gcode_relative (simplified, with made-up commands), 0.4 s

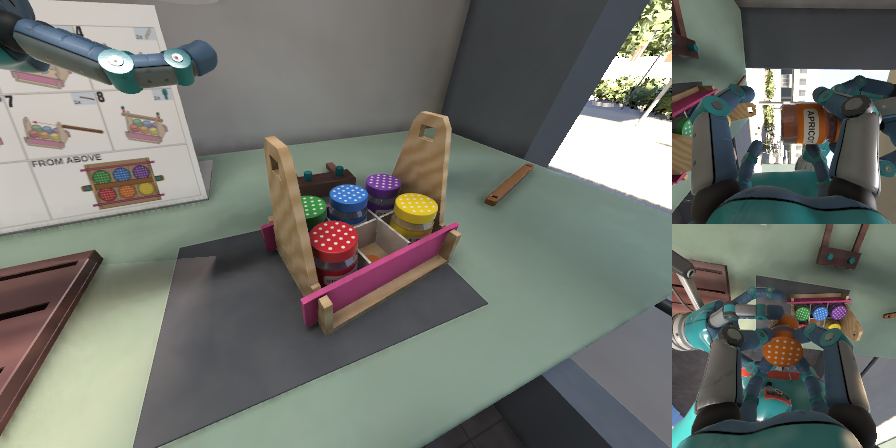R 391 -27 274, -5 1 -100, -64 -77 3, 35, tips 0 -24 122, 22 0 121, 0 25 122, -26 0 123. L 388 -18 215, 17 -98 0, 70 12 70, 81, tips 0 48 123, 48 0 123, 0 -47 123, -48 0 123. Base. Head -24 38. Camera 156 -34 185, 72 -32 -62, -40 -92 0

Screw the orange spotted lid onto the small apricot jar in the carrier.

T1 G91 G1 X-1.0 Y5.9 Z-0.7 A0.0 B0.0 C0.0 S20.2
T2 G91 G1 X-0.4 Y-0.1 Z-0.4 A0.0 B0.0 C0.0 S47.5
T2 M100 (thumb) 0.0 -10.4 0.1
T2 M100 (index) -11.7 0.0 0.1
T2 M100 (middle) 0.0 10.3 0.1
T2 M100 (ring) -1.7 0.0 0.1
